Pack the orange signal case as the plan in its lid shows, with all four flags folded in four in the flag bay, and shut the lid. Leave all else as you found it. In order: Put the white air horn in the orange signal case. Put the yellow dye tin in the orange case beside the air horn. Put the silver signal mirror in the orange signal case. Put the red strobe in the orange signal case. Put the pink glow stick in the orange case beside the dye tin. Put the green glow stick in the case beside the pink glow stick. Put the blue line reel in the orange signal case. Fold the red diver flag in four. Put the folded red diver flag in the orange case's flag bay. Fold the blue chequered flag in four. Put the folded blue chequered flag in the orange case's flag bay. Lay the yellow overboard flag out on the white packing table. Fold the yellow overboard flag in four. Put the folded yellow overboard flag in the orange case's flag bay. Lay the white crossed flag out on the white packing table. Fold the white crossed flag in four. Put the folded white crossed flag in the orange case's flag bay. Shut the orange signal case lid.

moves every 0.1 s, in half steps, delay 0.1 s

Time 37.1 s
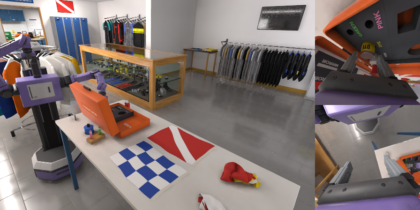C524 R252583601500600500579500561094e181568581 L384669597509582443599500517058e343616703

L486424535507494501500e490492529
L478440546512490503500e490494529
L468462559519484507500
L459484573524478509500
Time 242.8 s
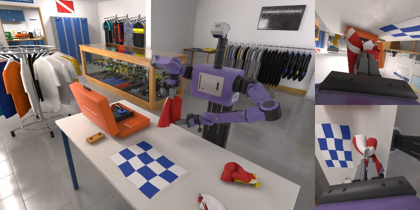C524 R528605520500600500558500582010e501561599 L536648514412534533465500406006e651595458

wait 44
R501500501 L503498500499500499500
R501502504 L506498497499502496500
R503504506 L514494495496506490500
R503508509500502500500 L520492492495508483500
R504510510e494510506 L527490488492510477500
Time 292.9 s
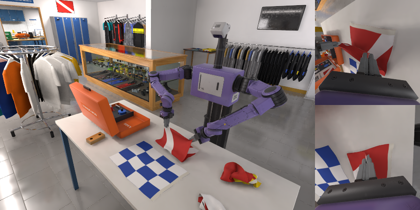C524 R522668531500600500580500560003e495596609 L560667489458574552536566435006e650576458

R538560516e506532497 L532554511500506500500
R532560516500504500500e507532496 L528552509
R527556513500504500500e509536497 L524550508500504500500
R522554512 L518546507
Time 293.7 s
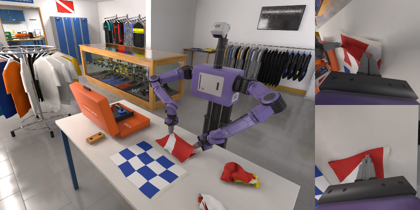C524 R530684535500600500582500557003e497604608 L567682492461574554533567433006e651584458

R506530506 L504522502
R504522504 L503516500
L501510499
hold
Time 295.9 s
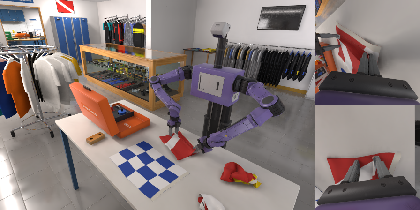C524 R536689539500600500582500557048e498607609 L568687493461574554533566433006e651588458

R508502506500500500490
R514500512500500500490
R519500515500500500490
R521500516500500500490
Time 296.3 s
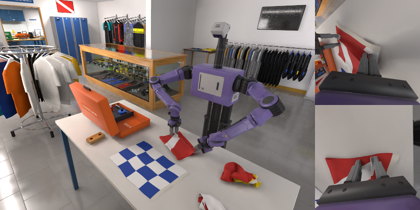C524 R537689540500600500582500557037e498607609 L568687493461574554533566433006e651588458

R521498513500500500490
R518496513500500500490
R514496509
R508496506500500500490
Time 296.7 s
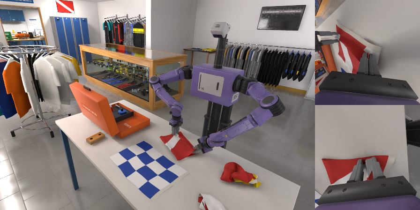C524 R540689542500600500582500557027e498607610 L568686493461574554533566433006e651588458

R504496502500500500473
R501494501
R501492501
R504490502
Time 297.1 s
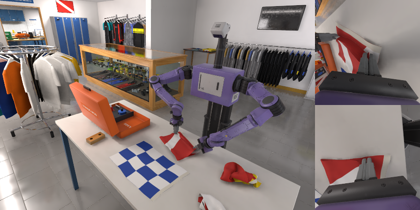C524 R541688543500600500582500557003e497606610 L568686493461574554533566433006e651588458

R507488504500504500500
R508490506500508500500
R510496507500512500500e501504501
R511504509500516500500e501506501
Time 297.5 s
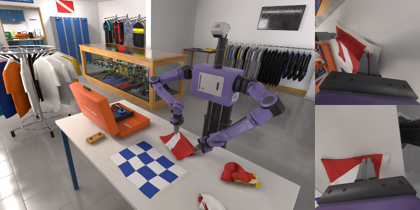C524 R542687543500600500584500555003e497606610 L568686493461574554533566433006e651588458

R511510509500516500500e504512502
R511512509500514500500
R511514509
R508512506500506500500
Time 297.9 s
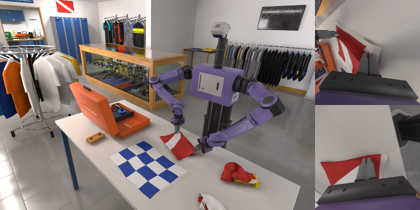C524 R543688544500600500588500548003e497607610 L568686493461574554533566433006e651588458

R507510504
hold
R503508503
L500500500
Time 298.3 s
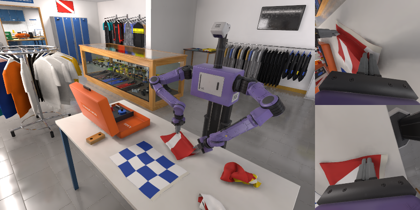C524 R544689545500600499589501546003e498608610 L568686493461574554533566433006e651588458

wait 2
R501506501 L499498501500500500506
R501504501503500500510 L499498501500500500510
R503502503503500500505 L497496503500500500506
R504500504501500499517 L498494504500500500504
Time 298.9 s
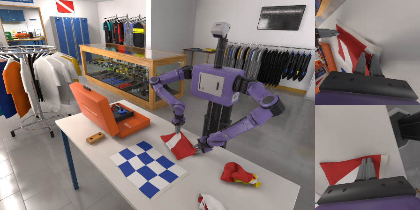C524 R544689545500600500589500546011e498608610 L568686493461574554533566433016e651588458

R507494504 L500492503
R508492506500500500518 L503492500500500500505
R511490506 L507492493
R511490506500500500506 L513492485
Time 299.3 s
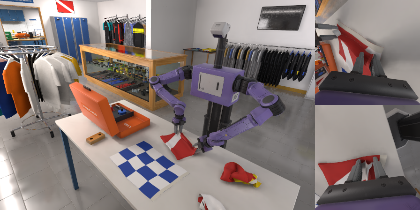C524 R545688546500600500589500546034e498607610 L568685493461574554533566433024e651587458

R510486504 L519490476
R507482504 L525488471
R504476504 L526480469
R503472503 L525474471500500500505
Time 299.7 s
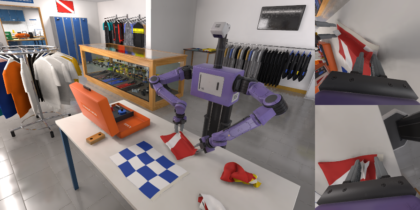C524 R547686546500600500589500546040e497607610 L571684490461574554533566433024e654586458

R501472501e497492503 L522466474
R500474500 L519464479
R500480500 L516468485
R500486500 L512474489
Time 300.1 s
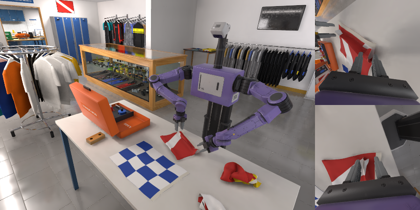C524 R547682546500600500589500546040e497605610 L574679486461574554533566433029e659584458

R500492500
L503492497
hold
hold
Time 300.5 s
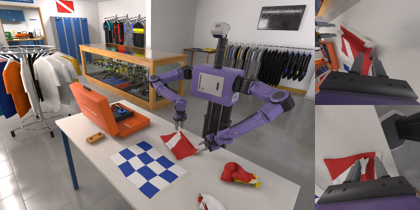C524 R547681546500600500589500546040e497604610 L575676484461574554533566433029e661582458

hold
R503500500
R506500500
R510500502
R513500502
R517502503
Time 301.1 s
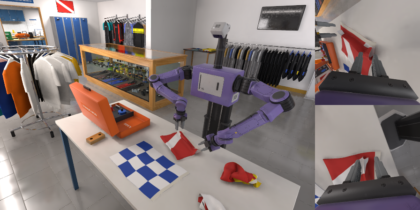C524 R548681546500600500589500546040e497604610 L575676484461574554533566433029e662582458

R520504503
R518508505
R515512505
R513518505
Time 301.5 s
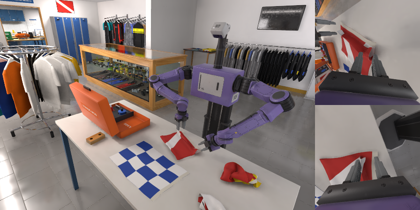C524 R550681547500600500589500546040e497605608 L575676484461574554533566433029e661582458

R511524503
R508528503
R507530504e507520499
R507528504e507520502
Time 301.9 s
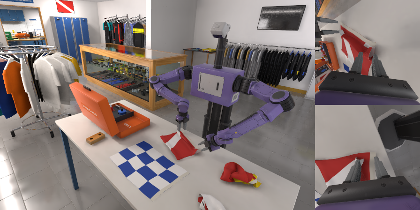C524 R552684547500600500589500546040e498606607 L575676484461574554533566433029e661582458

R506524503e507520502
R506518503
R501512501
R501500501
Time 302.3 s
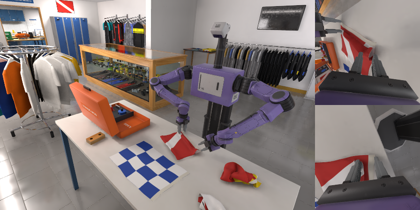C524 R553688548500600500589500546040e499609607 L575676484461574554533566433029e661582458

R500488500
R500474500
R500464500
R500458500
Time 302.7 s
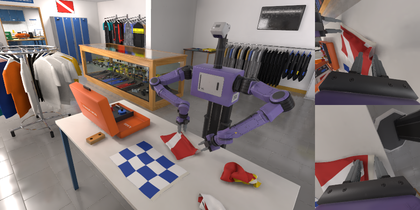C524 R553687548500600500589500546040e498609607 L575676484461574554533566433029e661582458

R500460500
R500466500
R500476500
R500484500
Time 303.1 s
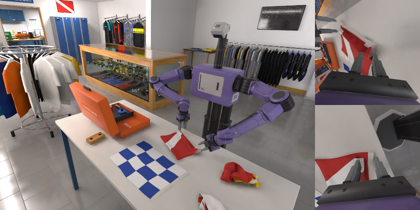C524 R553681548500600500589500546040e497605607 L575676484461574554533566433029e661582458

hold
hold
hold
hold
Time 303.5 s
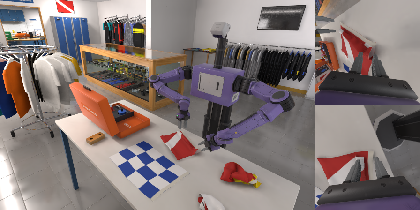C524 R553679548500600500589500546040e497604607 L575676484461574554533566433029e661582458

R497500497500496500500e501506501
R493498493500490500503e501506501 L501498501499500499503
R485496484500482500500
R478494477500474500500 L501496501496500498503
R470492468500466500500 L503496500494502497500
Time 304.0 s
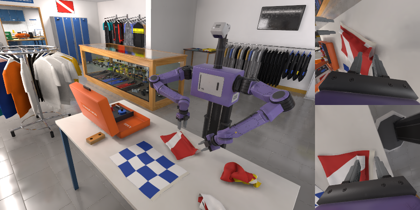C524 R552679547500600500586500551043e497604607 L576676485461575554534566433035e661581458

R465490461500460500504 L503494500493502496500
R461490457500456500500 L504494502493502496500
R460488455500454500500e500496492 L504494502492500494504
R459490457500454500500 L503494503492502494500
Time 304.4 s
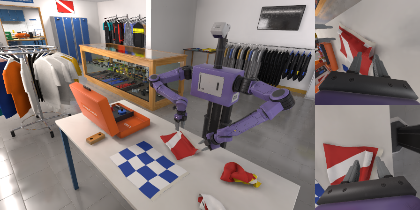C524 R546678541500600500573500568047e497603606 L576675485463577551534563430039e661579458

R460490455499452501504 L503494506492500494504
R461492454499452501500 L501496513490502493500
R463492450499452501500 L501498521486502491504
R464494445500452500500e506502475 L498502530483502488500
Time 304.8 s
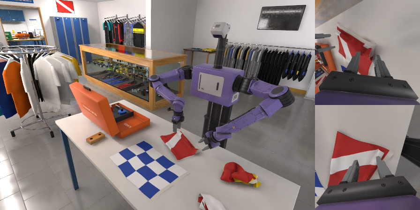C524 R540676534500600500554500584051e497602604 L576675486466581548536558427047e659576458

R466496444500452500504e509508472 L496502540479502487504
R467498443500452500500e512512469 L493502545478502485500
R469500441500452500500 L495502549476502484504
R467500440499452499500 L495504549476502484500
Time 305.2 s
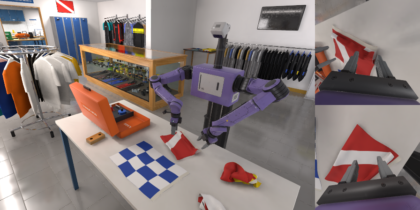C524 R535676525500600501530499595055e498603600 L576675492472588539538548421055e650567460

R469500438497452500504 L496504551476502484503
R469500441497452500500 L495504549476504484500e377426571
R473500446499454501500 L496504548476504484500e382436579
R480500461499468501500 L498504535483502488500e424462553
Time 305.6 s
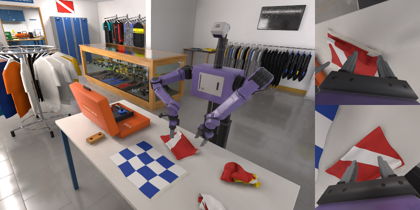C524 R530676516500600500505500600059e500604594 L575675499480594528541534415058e632555468

R489500477500482500500 Le471492519
L500500508e515516483
R500500494500498500500 Le538532464
R499502493500494500500 L498500504497500497503e529532470
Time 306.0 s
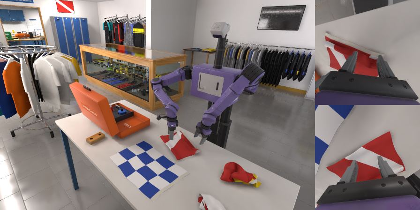C524 R528676513500600500494500600059e502605591 L575676503484596522541527413058e624551474

R493504481499484501500 L492504521492502494500e482510504
R489508471500476500500 L482508539485502490500e431488544
R488510464500470500500 L475512555481504485500
R492514463500468500500 L470514562479502484500
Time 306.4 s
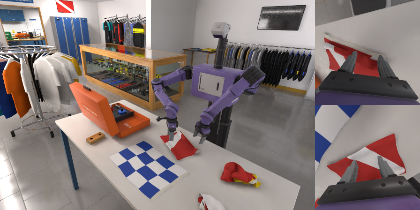C524 R527677509500600500486500599059e502605589 L574677506487598518541522412061e623554472

R495516463499468501500 L470516562481504485500
R497516465499470501500e520518475 L470516562479504487500
R499514467499472501500 L475516557482504490500
R498512474500476500500 L476512550485502490500
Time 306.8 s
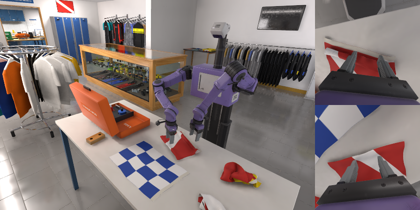C524 R526679504500600500470500595059e505607584 L569679515495600507541508409061e607551487

R499510482500482500500 L482510539489502491500
R497506486 L487506527
R499504490500494500500 L494504514
R500502494 L497502506499500499500
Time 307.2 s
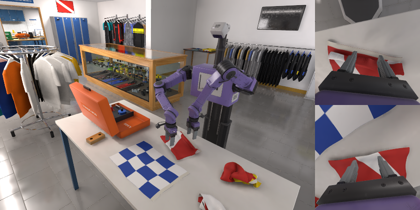C524 R525681501500600501461500592059e508609581 L566681522500600501540501409061e599552496

L500500503
hold
hold
L500500500
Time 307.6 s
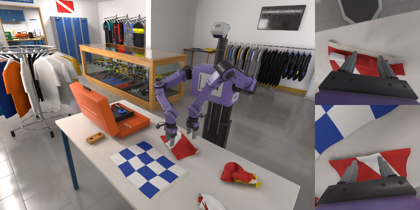C524 R525681500500600501460499592059e508609581 L566681522500600500540500409061e598552497

L500502500
R501504501 L500506500
R503510503 L500512500
R504520504 L497520500e489516503
R506528503 L497528500e484522504
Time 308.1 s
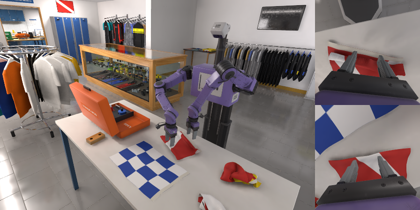C524 R526681501500600501460499592059e508609581 L566681522500600500540500409061e598552498

R506534503 L497534500e481526507
R506536503 L497536500e481528507
R506532503 L497532500e486528500
R503528503 L499526501e492526494
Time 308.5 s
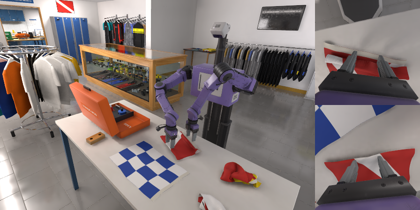C524 R526686501500600501460499592059e509611581 L566686522500600500540500409061e595556498

R501522501 L500520500e496524490
R501518501 L500516500e499520487
R500512500 L500512500e500514489
hold
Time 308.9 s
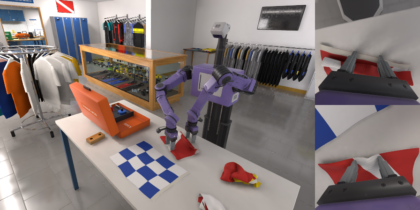C524 R527690501500600501460499592059e510613580 L566690522500600500540500408061e594560497

L500506500500500500497
R500508500500500500500 L500506500500500500496
L500506500500500500509
hold
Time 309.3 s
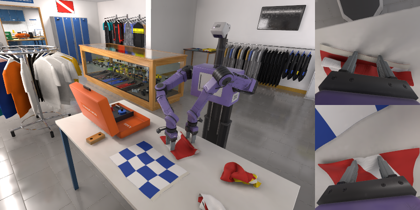C524 R527690501500600500460500592059e510613580 L566690522500600500540500409057e594561496

hold
hold
hold
hold
R500506500500500500490 L501506499501500499490
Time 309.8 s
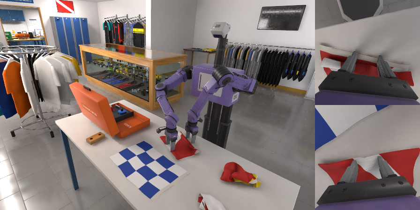C524 R527690501500600500460500592059e510613580 L565690522500600500540500409059e594560497

R500506500500500500490 L501506499501500499490
R499508501500500500497 L501506499500500500490
L500506500500500500497
hold
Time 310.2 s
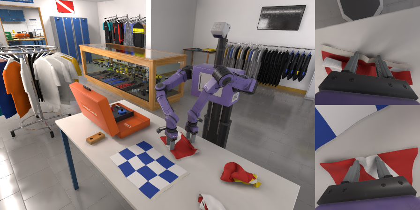C524 R527690501500600500460500592047e510613581 L566690522500600500540500409050e594561497

hold
R499508501500500500490 L501506499501500499490
R499508501500500500490 L501506499501500499490
R499508499500500500496 L501506499501500499496
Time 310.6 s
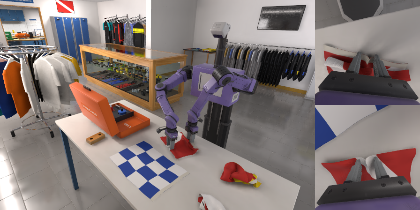C524 R527690501500600500460500592038e510613581 L566690522499600500540500409037e594560497

hold
hold
hold
hold
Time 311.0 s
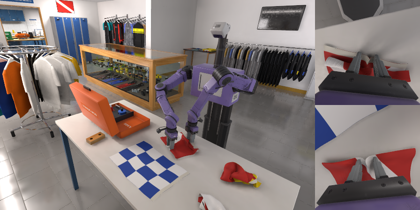C524 R527690501500600500460500592035e510613581 L566690522500600500540500408034e594560497

hold
R499508501500500500490 L500506500500500500490
R499508501500500500490 L500506500500500500490
R499508501500500500490 L500506500500500500496
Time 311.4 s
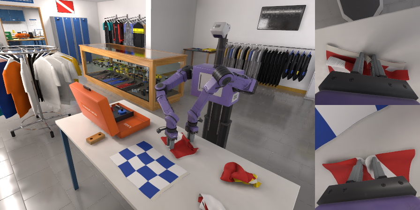C524 R527690501500600500460500592026e510613581 L566690522499600500540500408024e594560497

hold
hold
hold
R499508499501500499490 L500506497501500499490
R499508499501500499490 L500506497501500499490
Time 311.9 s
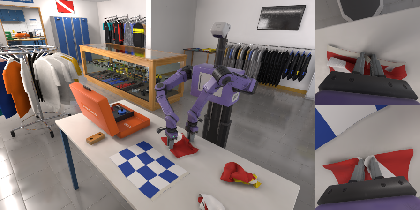C524 R527690501500600500460500592022e510613581 L566690522499600500540500409021e594560497

R497508500500500500495 L500506497501500499497
hold
hold
hold
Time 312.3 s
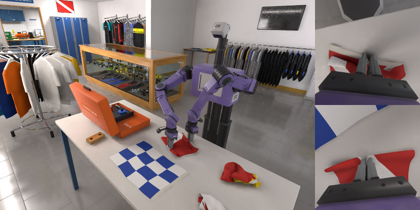C524 R527690501500600499460501592009e510613581 L566690522499600500540500409010e594560497

L500504500499500499495
R499506501
R499504501 L500502500
R499502501 L500500500
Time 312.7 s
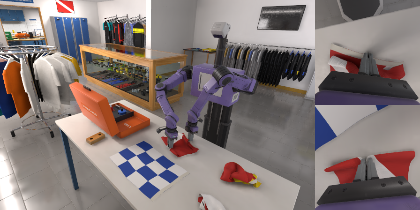C524 R527690501500600499460501592008e510613581 L566690522500600500540500408002e594560497

hold
hold
R497502500
R497502500500500500495
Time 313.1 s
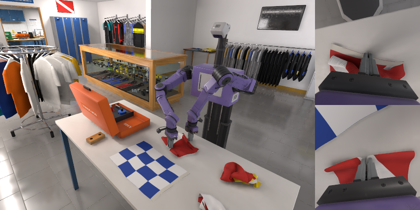C524 R527690501500600499460500592008e510613581 L565690522500600500540500409002e594560497

hold
hold
hold
hold
